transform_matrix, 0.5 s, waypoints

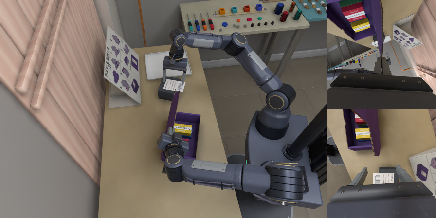R 586 -219 1015, 6 29 -95, 100 0 7, 84. L 543 106 1077, 22 -87 -45, 90 0 43, 2. Base. Camera 444 579 1928, 14 -55 -82, -98 -18 -5
right matrix: -0.020 0.998 0.063 0.586 0.956 0.001 0.295 -0.219 0.294 0.066 -0.954 1.015; gripper: 0.084
left matrix: 0.373 0.901 0.220 0.543 0.501 0.004 -0.865 0.106 -0.781 0.433 -0.450 1.077; gripper: 0.002
base: 0.000 0.000 0.000

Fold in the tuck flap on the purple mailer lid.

right matrix: -0.020 0.998 0.064 0.586 0.956 0.001 0.294 -0.219 0.293 0.067 -0.954 1.015
left matrix: 0.720 0.558 0.412 0.518 0.500 -0.005 -0.866 0.106 -0.482 0.830 -0.282 1.058; gripper: 0.000
